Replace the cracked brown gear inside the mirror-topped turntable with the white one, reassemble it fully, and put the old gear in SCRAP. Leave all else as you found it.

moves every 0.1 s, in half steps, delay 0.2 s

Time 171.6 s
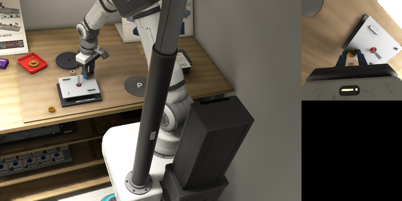C545 R460729512500600500465500406033e501600467

R501500498498396499500
R500498500500394500500
R500498500500394500500
R500500500500394500500
R500500500500394500500
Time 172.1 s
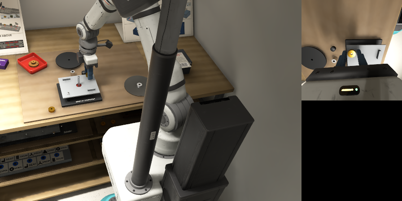C545 R460729511500600500550500413033e501600467

R500500500500394500500
R500500500500394500500
R500500500500396500500
R500500500498396499500
R500498500498394499500
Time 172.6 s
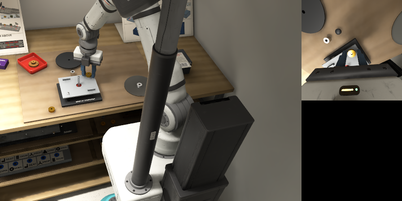C545 R460729511500600501600500503033e501600467

R500500500500394500500
R500500500499394502500
R500500500500394500500
R500498500500396500500
R501498498500396500500
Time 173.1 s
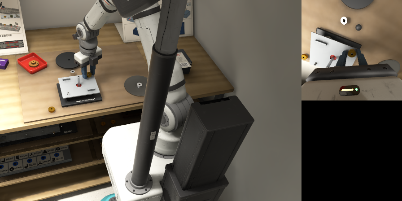C545 R460729511500600500553500585033e501600467

R500500500500394500500
R500500500500394500500
R500500500500394500500
R500500500500394500500
R500500500500402500467
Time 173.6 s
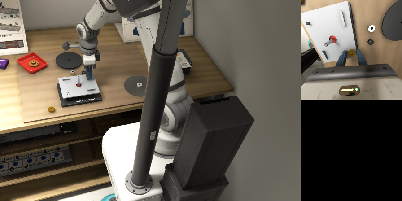C545 R460729511500600500459500591033e501600467

R500500500500438500500
hold
hold
hold
hold
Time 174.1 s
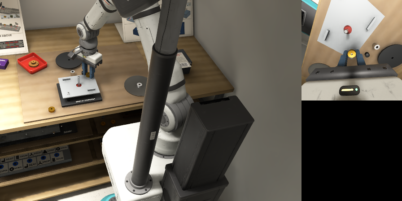C545 R460729511500600500416500554025e501600467

R500498500500544500500
R500498500500590500500
R500498500500608500500
R500498500500608500500
R500498500500608500500
R501498498500610500500
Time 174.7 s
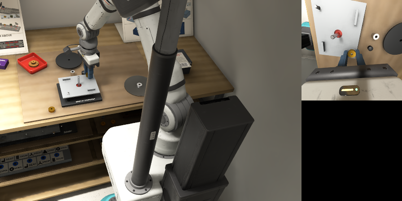C545 R460729511500600500455500589025e501600467

R501498498500610500500
R501498498500610500500
R501498498500608500500
R501498498500608500500
R501498498500610500500
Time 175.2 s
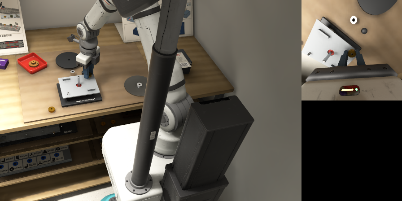C545 R460729512500600500560500580025e501600467

R501498498501610498500
R501498498501608498500
R501498498500608500500
R501498498500608500500
R501498498500610500500
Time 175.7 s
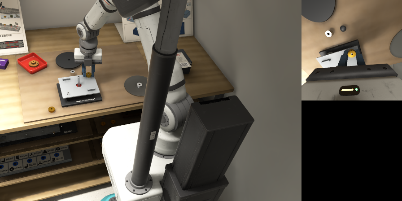C545 R460729512500600500600500492025e501600467

R501498498500610500500
R501498498500608500500
R501498498500602500500
R501498498500596500500
R501498498500584500500
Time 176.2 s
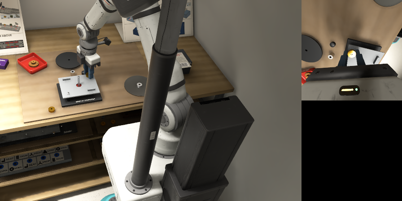C545 R460729512500600500554500416025e501600467

R501498498500570500500
R500498500500556500500
R500498500500542500500
R500498500500522500500
hold
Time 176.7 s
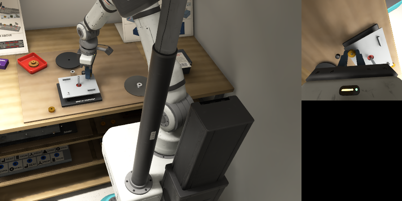C545 R460729512500600500482500402024e501600467

R500498500500502500500
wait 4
R500496500
hold
hold
R500496500500536500500
R500496500500566500500
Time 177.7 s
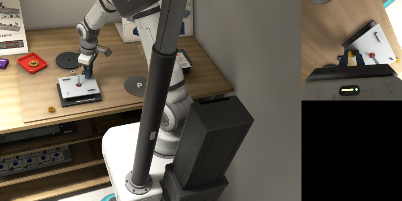C545 R460729512500600500476500403023e501600467

R500496500500550500500
R500496500500520500500
hold
hold
hold
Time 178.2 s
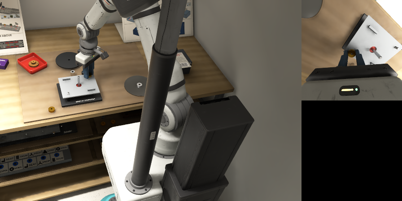C545 R460729512500600500448500415024e501600467

hold
hold
R500494500
hold
hold
R500494500500504500500
R500494500500506500510
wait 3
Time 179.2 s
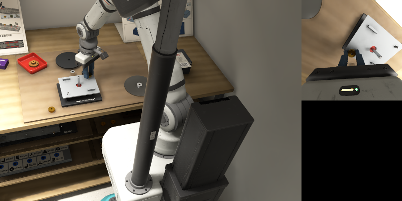C545 R459728512500600500446500416031e501600467

R501502498500494500500
R501502498500456500500
R501500498500418500500
R500500500500400500500
R500500500500402500467
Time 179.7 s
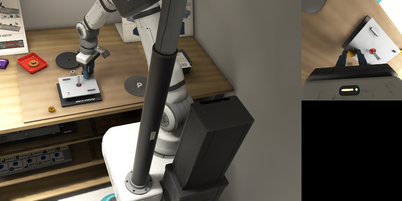C545 R460728511500600500474500403034e501600467

R500500500500438500500
R500500500500478500500
R502498501500496500500
hold
hold
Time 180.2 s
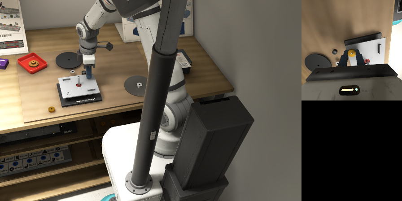C545 R460728512500600500521500402024e501600467

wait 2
R501498498500538500500
R501498498500570500500
R501498498500554500500
R501500498500522500500
hold
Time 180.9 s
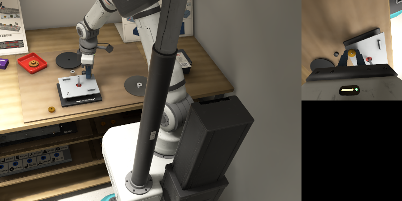C545 R460728512500600500493500400025e501600467

hold
R501498498
R501496498498502499514
hold
hold
R500498500
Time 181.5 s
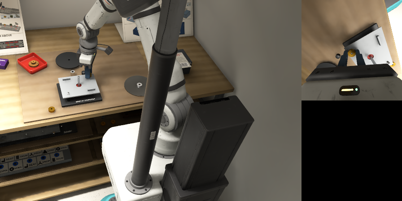C545 R460728511500600500488500401029e501600467

hold
hold
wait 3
R500502500
hold
R500502500
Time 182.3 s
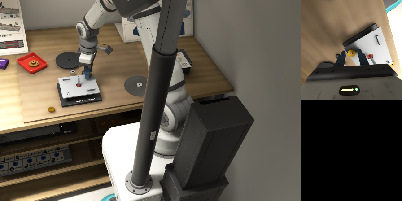C545 R460728511500600499488500401039e501600467

hold
hold
R501480498500498500500
R499460497500492500500
R491450487502466501500
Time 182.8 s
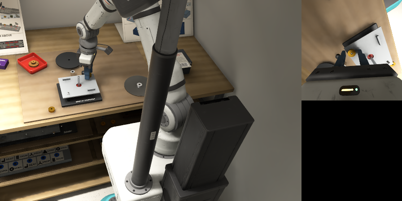C545 R460727511500600499488499401039e502599466

R481452474500438500500
R475464467500422500500
R474476464500414500500
R475486463500410500500
R473490462500408500500
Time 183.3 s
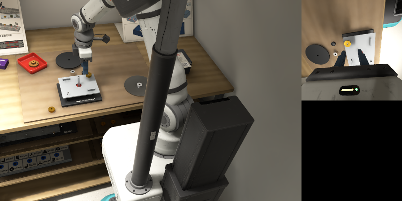C545 R455716505500600500543500410039e505595458

R473494462498408499500
R474498464498410499500
R474502464500410500500
R475504463499410502500
R473504462499410502500
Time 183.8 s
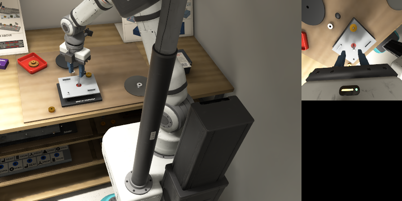C545 R448715495500600501596500473039e502594453

R473506464500410500500
R473510464500410500500
R474512464498410499500
R474512464498408499500
R473514464500408500500
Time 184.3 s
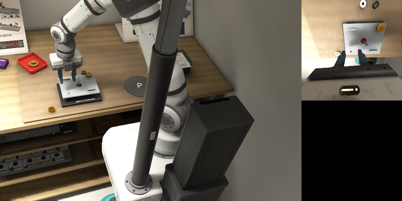C545 R441718485500600500584500554039e498595450

R473518462500410500500
R475520463500410500500
R474524464499410502500
R474530464499410502500
R476540465500414500500
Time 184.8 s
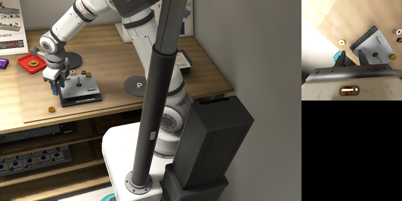C545 R433723475500600500515500599039e492597447

R478548466500422500500
R486546478500446500500
R493538490500474500500
R499522497500492500500
hold
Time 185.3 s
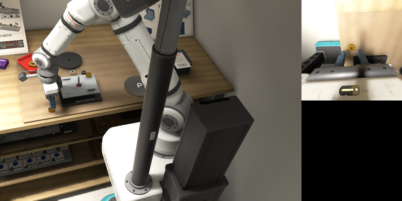C545 R429733468500600500459500591039e484602447

hold
R500498500
hold
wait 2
R498514499
R496526500
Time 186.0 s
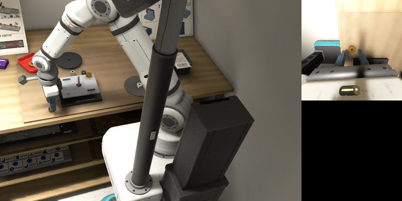C545 R429735468500600500458500591039e482603447

R496530500
R498524499
R501514498
hold
hold
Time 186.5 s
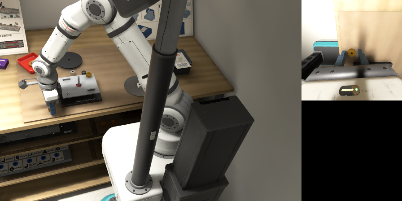C545 R428741468500600500458500591039e478607448

R500500500500500500461
hold
hold
hold
hold
hold
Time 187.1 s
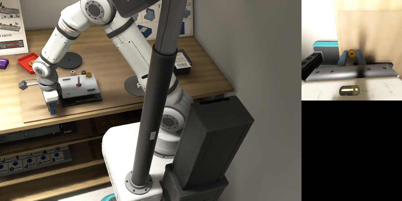C545 R428741468500600500458500591024e478607448

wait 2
R501478503500496500500
R503454503500486500500
R513436510500458500500
R520428518500428500500
R523434521498412499500
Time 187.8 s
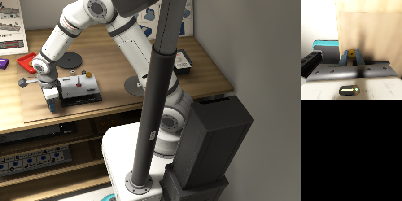C545 R428735468500600500450499587023e484602447

R525446522498406499500
R525458522500404500500
R527462523500404500500
R527468523500404500500
R525474522500402500500
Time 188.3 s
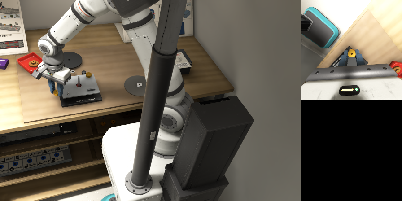C545 R435720474500600500402500522023e496595446

R524482524500402500500
R525490522500408500500
R519504515500430500500
R511516509500456500500
R505514504500480500500
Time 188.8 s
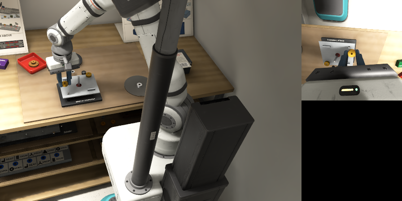C545 R442715480500600499420500440023e501593447

R501504503500494500500
hold
R500500500
hold
hold
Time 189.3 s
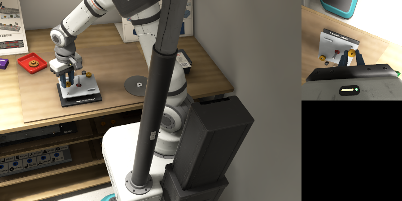C545 R443717481500600499429500429023e500593448

hold
R501516498
R501534498
R501540498
R500536500
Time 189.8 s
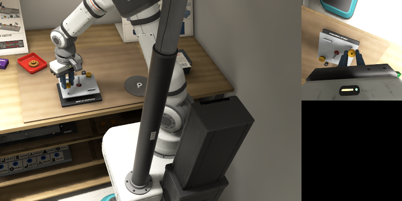C545 R443721481500600499429500429023e498595449

R500526500
R500516500
R500512500
R500512500
R500508500
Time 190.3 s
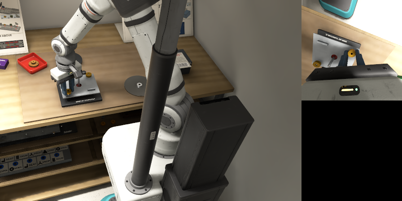C545 R443727481500600499429500429023e494597451

hold
R501504498
hold
R501504498500506500500
R501504498500546500500
R501504498500588500500
R501504498500608500500
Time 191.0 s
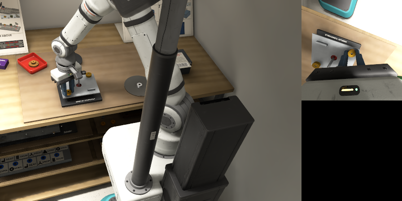C545 R443728481500600500428500430023e494598452

R501504498500612500500
R501504498500612500500
R501504498500612500500
R501504498500612500500
R501504498501612498500
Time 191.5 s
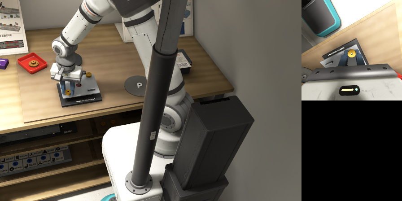C545 R443728481499600500403500525023e494597452

R500504500501612498500
R500504500500612500500
R500504500500612500500
R500504500500612500500
R500504500500614500500
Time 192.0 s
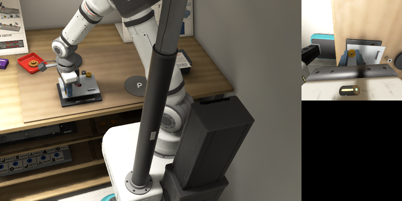C545 R443728481499600500472500596023e494597452

R500504500500614500500
R500504500500612500500
R500504500500612500500
R500504500500612500500
R500502500500612500500
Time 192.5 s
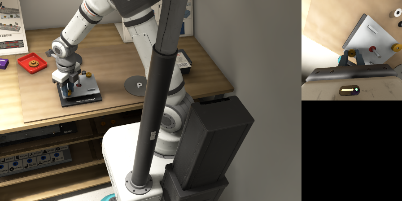C545 R443728481500600500568500573023e494597452

R500502500500612500500
R500502500500612500500
R500502500500612500500
R500502500500612500500
R500502500500614500500
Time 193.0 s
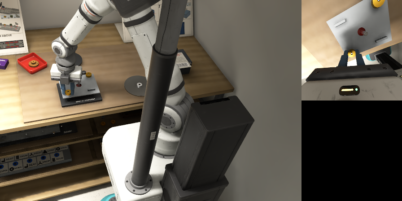C545 R443728481500600500599500490023e494597452

R501502498500614500500
R501502498500612500500
R501502498500612500500
R501502498500612500500
R501502498500604500510
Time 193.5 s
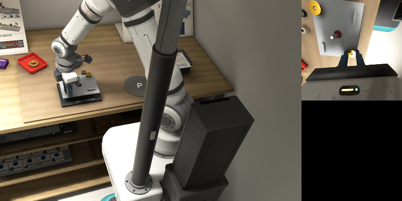C545 R443728481500600500533500406023e494598452

R501502498500566500500
R501502498500526500500
hold
hold
hold
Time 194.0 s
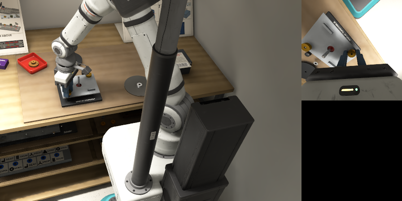C545 R443729481500600500473500404033e493598452

R500500500500494500500
R500500500500456500500
R499500502500418500500
R500498500500398500500
R500500500500394500500
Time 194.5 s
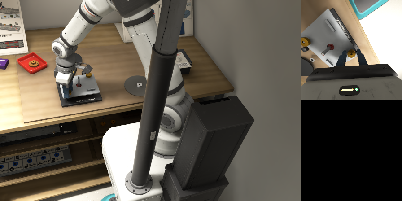C545 R443729481500600500504500400033e493598452

R500500500500394500500
R500500500500396500500
R500498500500396500500
R500500500498394499500
R500500500498394499500
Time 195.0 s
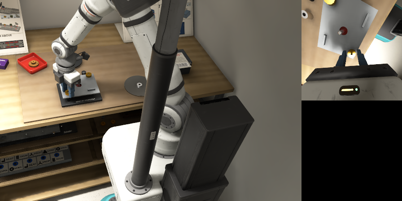C545 R443729481500600501585500447033e493598452

R500500500500394500500
R500498500500394500500
R500500500500396500500
R500500500500396500500
R500500500500394500500
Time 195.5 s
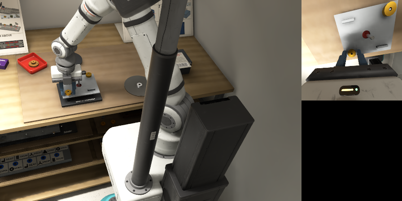C545 R443729481500600500591500542033e493598452

R500500500500394500500
R500500500500394500500
R500500500500394500500
R500500500500396500500
R500500500500396500500
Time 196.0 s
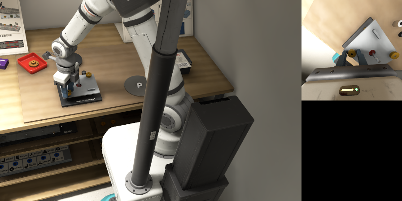C545 R443729481500600500515500599033e493598452

R500500500500394500500
R501498498500394500500
R501500498500394500500
R500500500500394500500
R500502500500402500467
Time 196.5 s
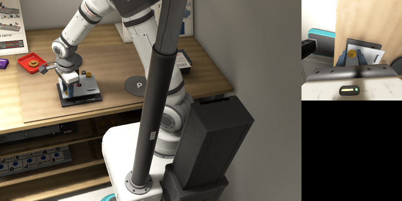C545 R443729481500600500427500568033e493598452

R500500500500438500500
hold
hold
R500500500
hold
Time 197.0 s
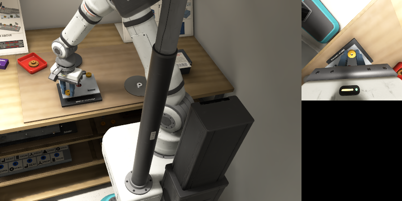C545 R443729481500600500404500527024e493598452

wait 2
R500500500500544500500
R500500500500586500500
R500500500500604500500
R500500500500606500500
R500500500500606500500
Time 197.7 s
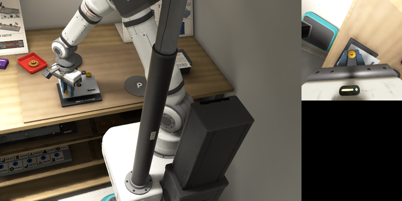C545 R443729481500600500429500571023e493598452

R502500501500604500500
R502500501500604500500
R503500499500606500500
R503500499500606500500
R501500498500606500500
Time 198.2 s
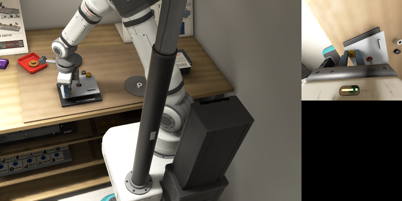C545 R443729481500600500519500598023e493598452

R501500498500606500500
R501500498500606500500
R501500498500606500500
R501500498500606500500
R501500498500606500500
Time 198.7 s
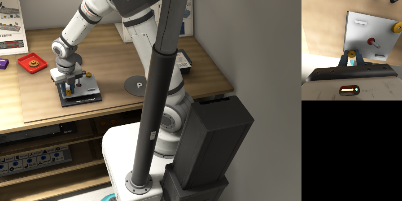C545 R443729481500600500592500538023e493598452

R501500498500604500500
R499500497500604500500
R499500497500606500500
R499500497500606500500
R499500497500606500500
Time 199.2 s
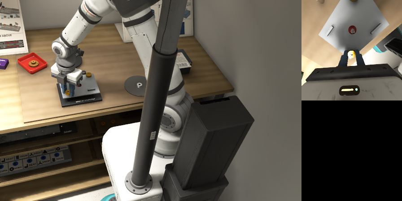C545 R443729481500600500583500445023e493598452

R499500497500606500500
R499500497500606500500
R499498497500606500500
R498498499500598500510
R498498499500562500500
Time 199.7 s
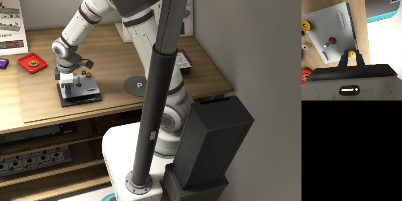C545 R443729481500600500500500400023e493598452

hold
hold
R500500500500492500500
R500500500500456500500
R500500500500418500500
